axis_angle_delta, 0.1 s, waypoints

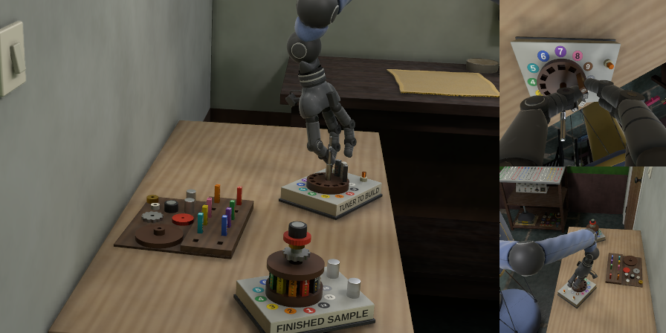R 638 -228 105, -30 1 -95, -61 -77 19, 15, tips 0 -12 177, 15 12 179, -15 39 178. Base. Camera 788 1602 718, 2 -94 -33, -100 -3 4

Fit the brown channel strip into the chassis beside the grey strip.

position: 0.0 0.0 -0.7; rotation: 0.76 -0.64 0.14 0.1; gripper: 1.1; thumb: 0.0 0.0 -0.1; index: 0.0 -0.4 -0.2; middle: 0.0 0.1 0.0
base: 0.0 0.1 0.0
